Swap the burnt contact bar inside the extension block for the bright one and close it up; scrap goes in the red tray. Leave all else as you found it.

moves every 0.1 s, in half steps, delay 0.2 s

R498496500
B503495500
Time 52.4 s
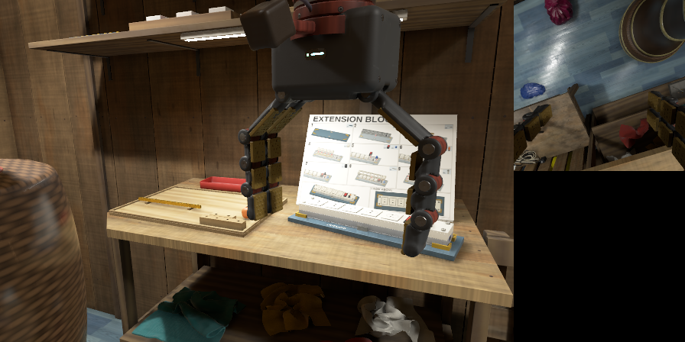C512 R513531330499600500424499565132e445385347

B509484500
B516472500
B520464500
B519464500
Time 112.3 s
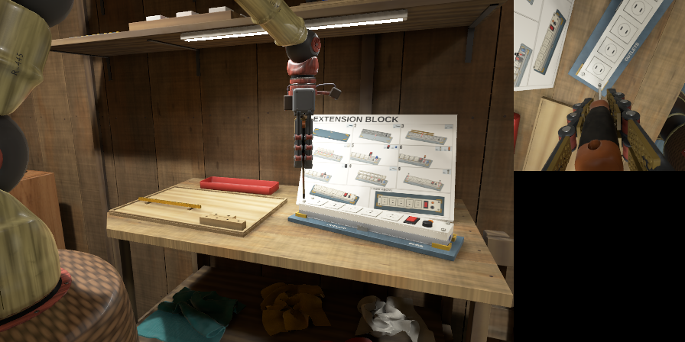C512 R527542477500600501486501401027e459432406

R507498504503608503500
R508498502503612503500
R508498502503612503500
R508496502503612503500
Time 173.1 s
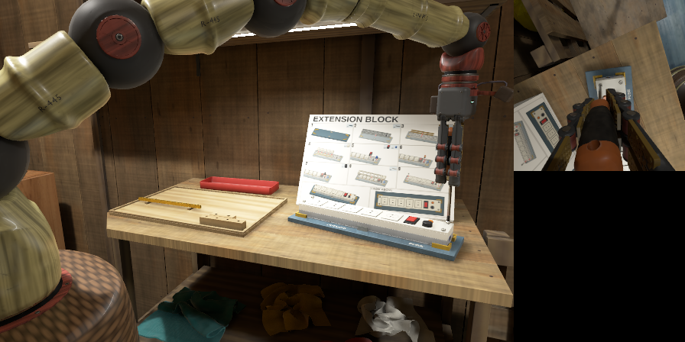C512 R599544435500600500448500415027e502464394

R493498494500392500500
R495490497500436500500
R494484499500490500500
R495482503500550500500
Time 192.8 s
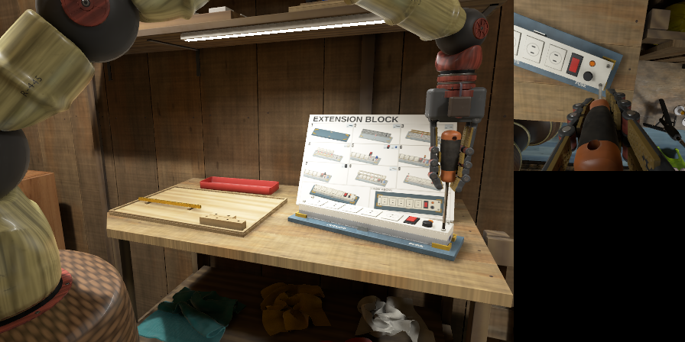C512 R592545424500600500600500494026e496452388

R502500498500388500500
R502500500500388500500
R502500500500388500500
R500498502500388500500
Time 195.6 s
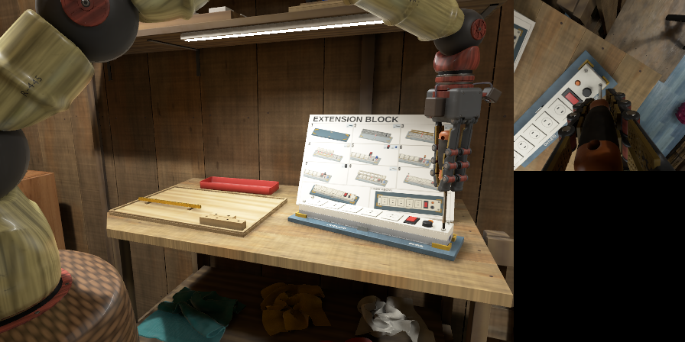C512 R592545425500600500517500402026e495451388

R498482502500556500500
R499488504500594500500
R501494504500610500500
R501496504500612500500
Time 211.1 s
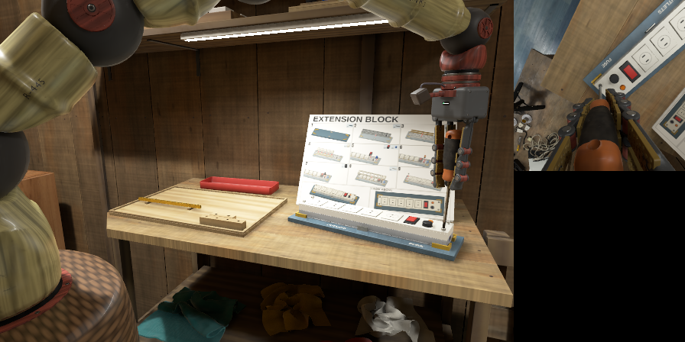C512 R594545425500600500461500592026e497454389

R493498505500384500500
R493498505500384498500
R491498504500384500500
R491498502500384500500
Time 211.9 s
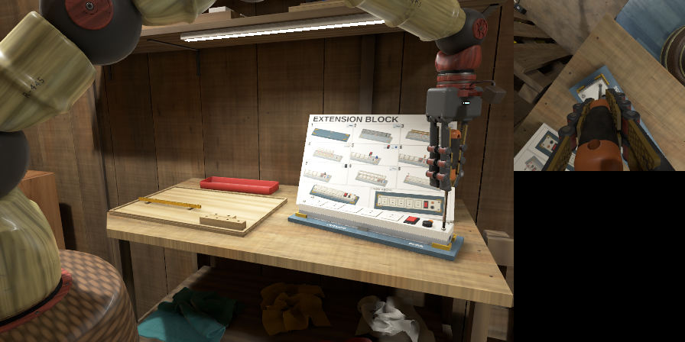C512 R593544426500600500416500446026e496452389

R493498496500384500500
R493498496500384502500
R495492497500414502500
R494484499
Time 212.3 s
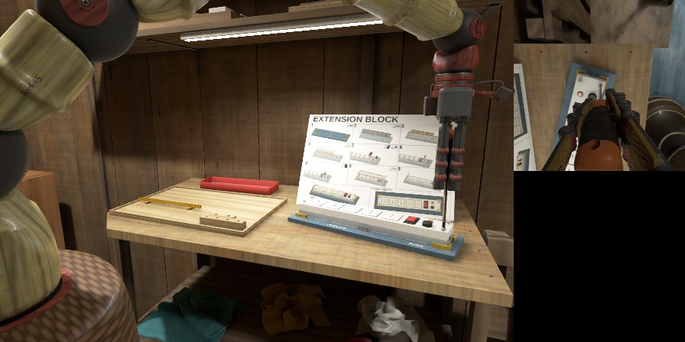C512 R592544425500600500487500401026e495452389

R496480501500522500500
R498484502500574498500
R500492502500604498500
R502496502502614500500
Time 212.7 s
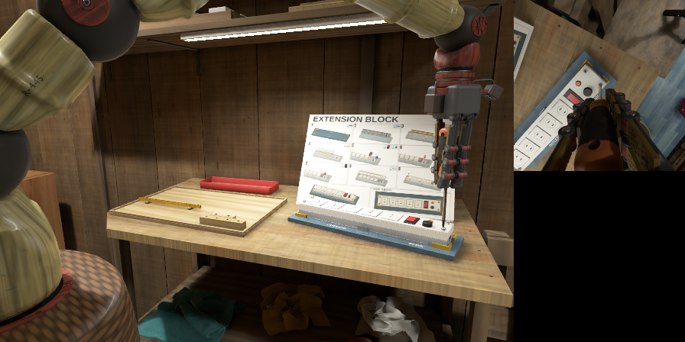C512 R591542425500600500498500400026e495451389

R503496503502614500500
R502496500500614500500
R500494500500614500500
R500494500500616500500
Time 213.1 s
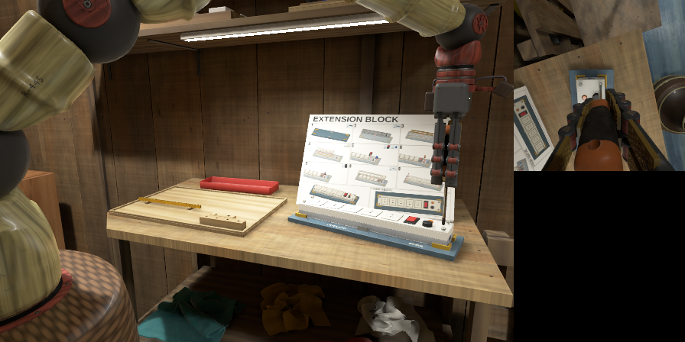C512 R593543426500600501424500435026e496452389

R502496498500616500500
R503498497500614500500
R501496496500614500500
R499494494500614500500
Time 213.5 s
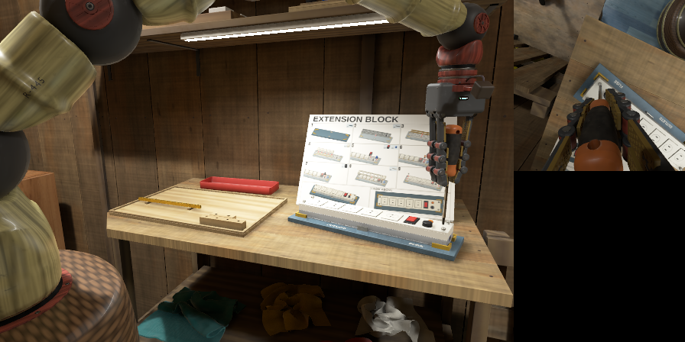C512 R594542426500600500401500516026e497453389

R497494493500616500500
R497496493500616500500
R497496495500614498500
R495496495500614498500
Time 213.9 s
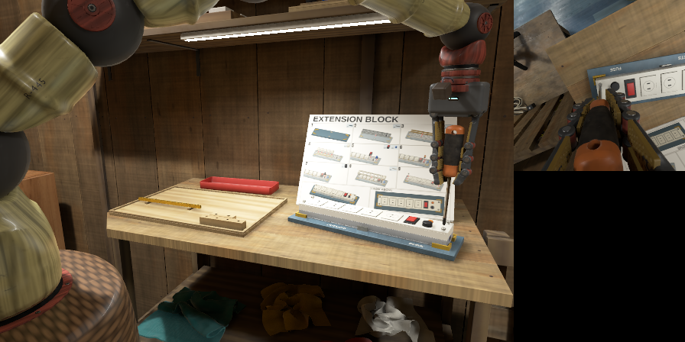C512 R594542425500600500448500585026e497453388

R493494494500616500500
R493496494502616500500
R493496496502614500500
R493496496500614500500
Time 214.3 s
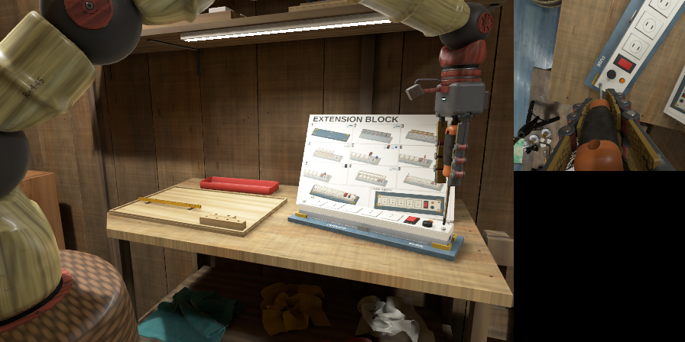C512 R594542424500600500531500595026e496452388

R492494498500614500500
R490496500500616500500
R492496500500590500500
R494494501500542498500
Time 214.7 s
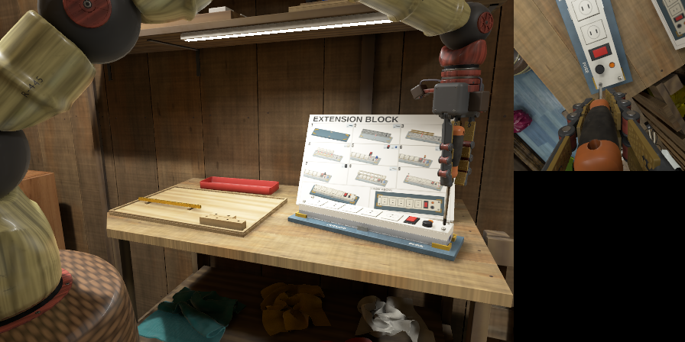C512 R593543423500600500592501539026e496451388

R496494499500510498500
hold
R498496500500500500500
R498502500
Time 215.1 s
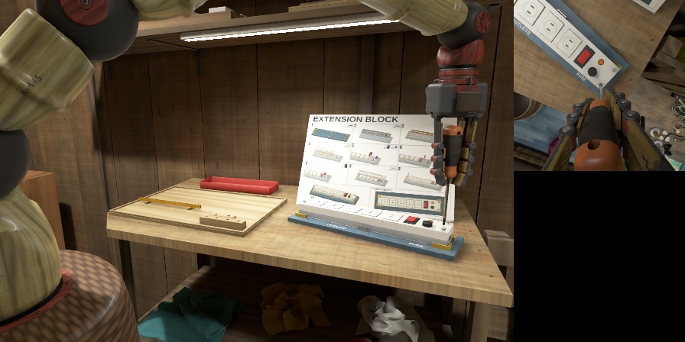C512 R592542423500600500600500509026e495451388

R496510501
R496510501500474500500
R500502500500428500500
R500498498500396500500
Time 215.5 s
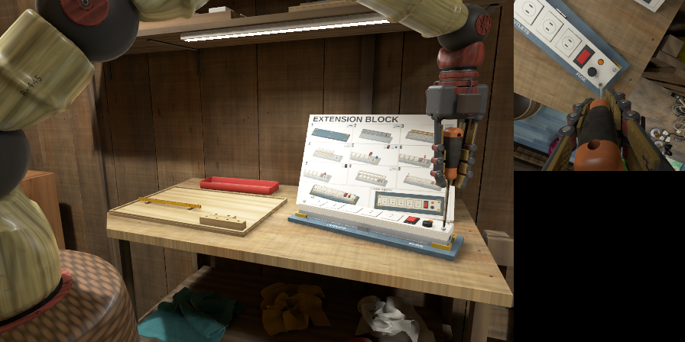C512 R592544423500600500599500512026e495451388

R502498500500386500500
R502498502500384500500
R502498502500384500500
R500498502500384500500
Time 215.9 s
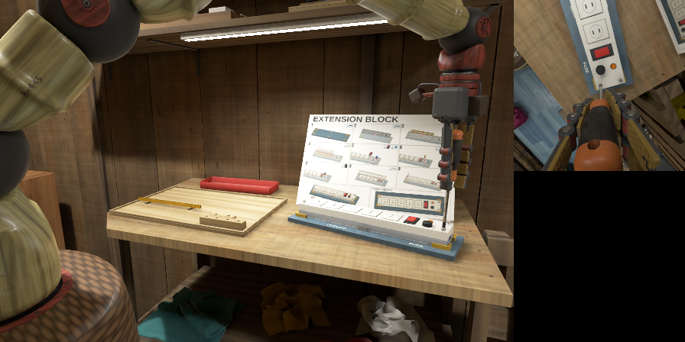C512 R593544423500600500572500569026e496452388

R499498504500384500500
R497498503500384500500
R497498505500384500500
R495498505500384500500
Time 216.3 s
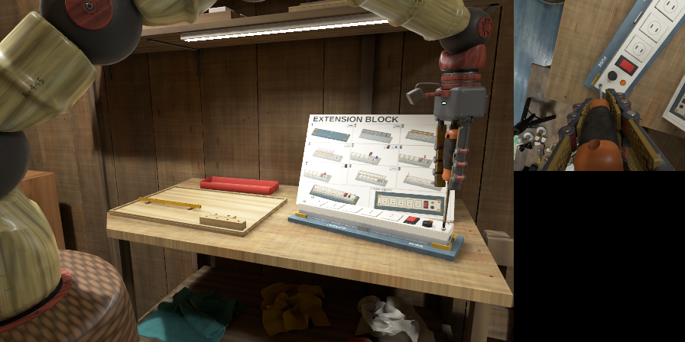C512 R594544424500600500482500598026e497453388

R495498505500384500500
R493498505500384500500
R493498503500384500500
R493498503500384500500
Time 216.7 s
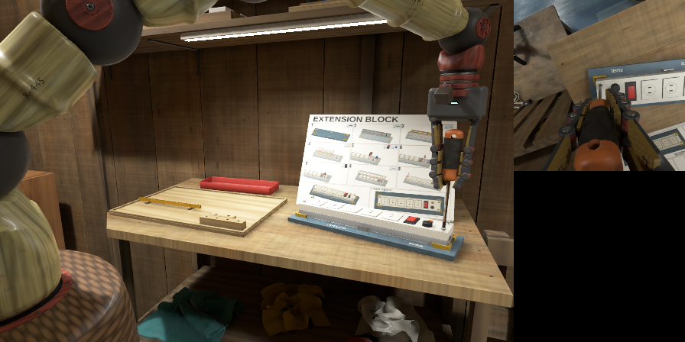C512 R594544425500600500413500550026e497453389

R491498502500384500500
R491498502498384500500
R492498500498384500500
R492498498500384500500
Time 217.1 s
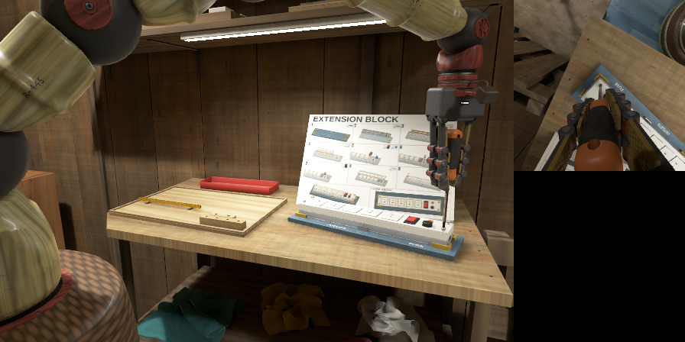C512 R593544426500600500406500466026e496453389

R493498496500384500500
R493498496500384500500
R493498496500384500500
R495492497500414500500
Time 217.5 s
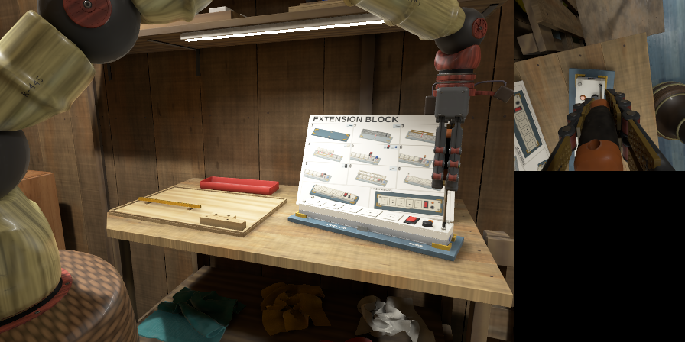C512 R592544426500600500466500406026e496452389

R494484499
R496480501500522500500
R498484502500574500500
R500492502500604500500
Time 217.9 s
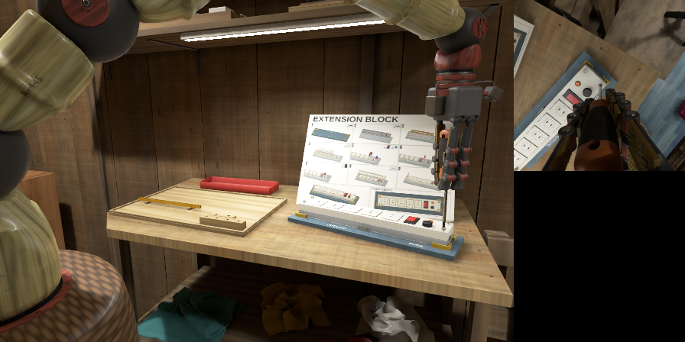C512 R592543425499600500512500401026e495451388

R502496502500614500500
R502496502500614500500
R502496500500614498500
R502494500500616498500
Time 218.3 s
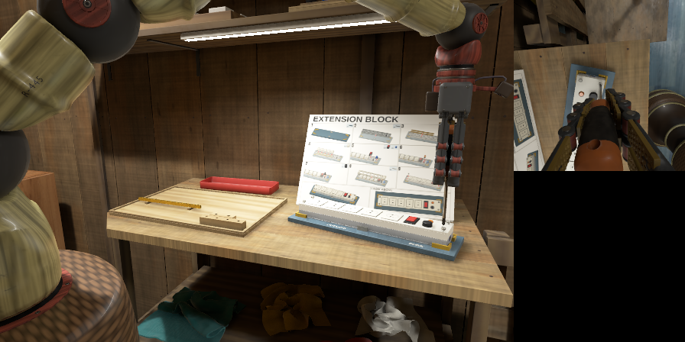C512 R592542426499600500440500420026e496452389

R500494498500616500500
R500496498500614500500
R501496496500614500500
R501496496500614500500
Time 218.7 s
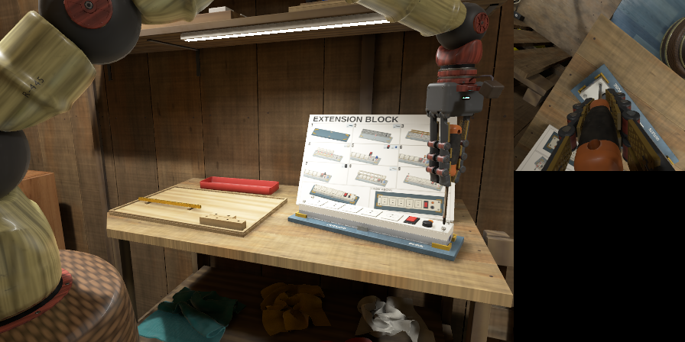C512 R593542426500600500400500494026e496452389

R499496496500614500500
R497496495500616500500
R497494493502616498500
R495494493502614498500
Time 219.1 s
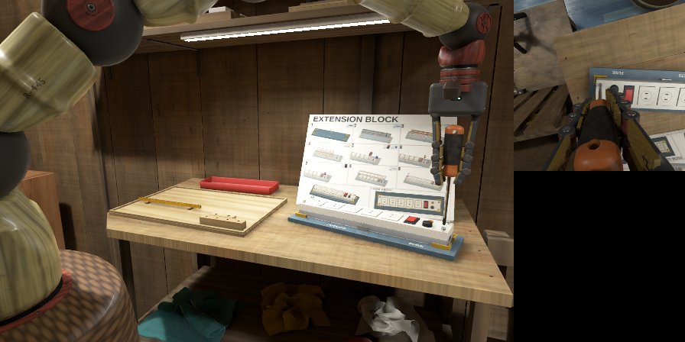C512 R594542425500600500423500564026e497453389

R495496495500614500500
R495496497500616500500
R495496497500616500500
R493496496500614500500
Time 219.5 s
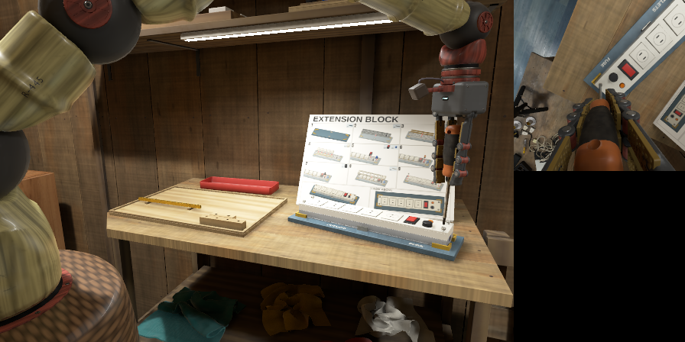C512 R594542424500600500510500600026e496452388

R491496496502614500500
R490494498502616500500
R492494500500616500500
R494496501500588500500
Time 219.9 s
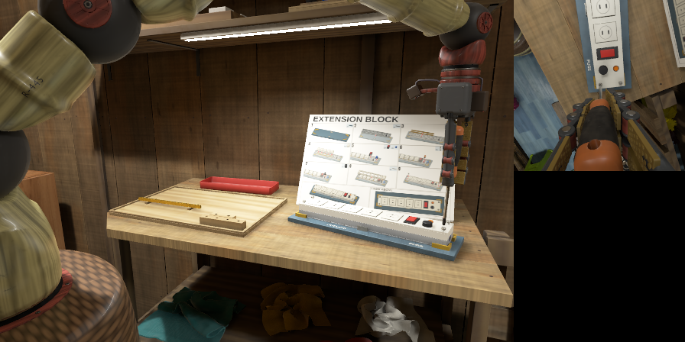C512 R593543423500600500582500557026e496451388

R496496501500542498500
hold
R496494499500502500500
hold
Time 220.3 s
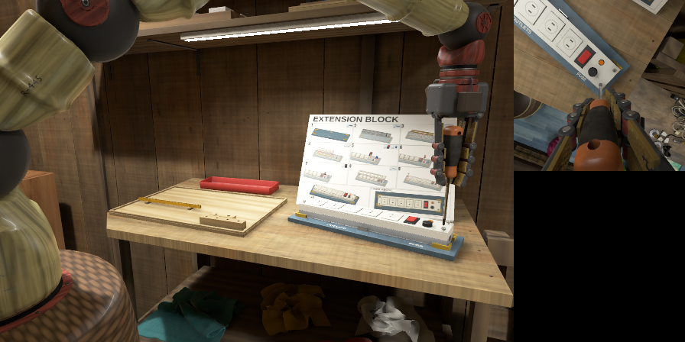C512 R592542424500600500600500509026e495451388

hold
R496504499
R496510499500492500500
R498508500500452500500
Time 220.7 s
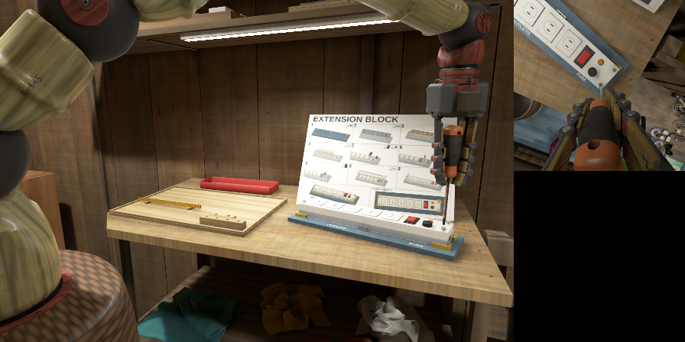C512 R592543424500600500600500509026e495451388

R500500500500408500500
R500498500500388500500
R500498500500386500500
R502498502500384500500
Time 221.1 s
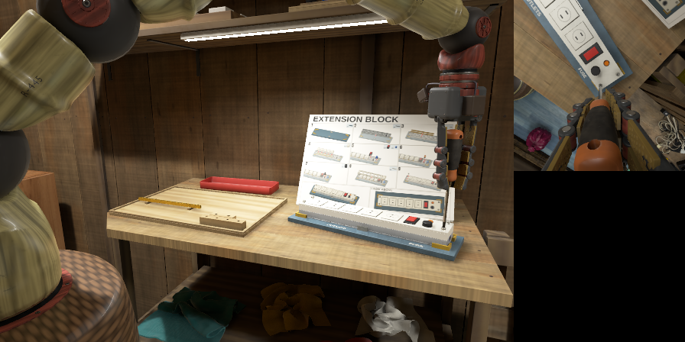C512 R593544423500600500585500552026e496452388

R502498502500384500500
R499498504500384500500
R499498504500384500500
R497498503500384500500
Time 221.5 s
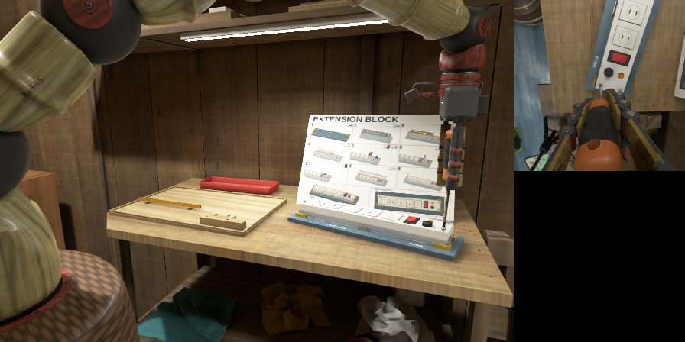C512 R594544424500600500515500599026e497453388

R497498503500384500500
R495498505500384500500
R495498505500384500500
R493498505500384500500
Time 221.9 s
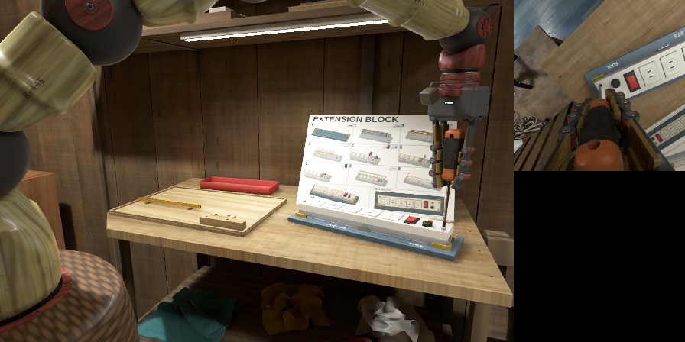C512 R594544425500600500434500575026e497453389

R493498503500384500500
R491498502500384500500
R491498502500384500500
R492498500498384500500
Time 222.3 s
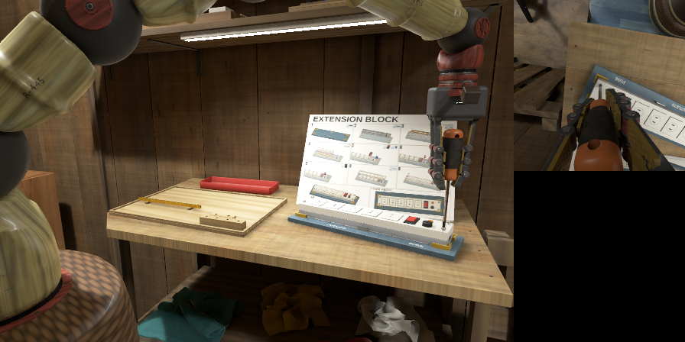C512 R593544426500600500400500498026e496453389

R492498500498384500500
R492498498500384500500
R493498496500384500500
R493498494500384500500
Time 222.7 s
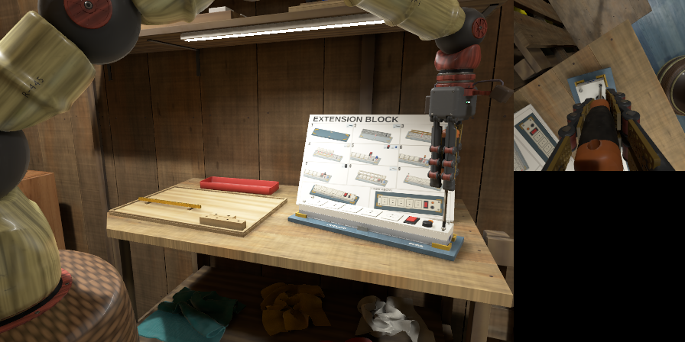C512 R592544426500600500437500422026e496452389

R493496496500392500500
R495488497500438500500
R496482499500492500500
R498480502500546500500
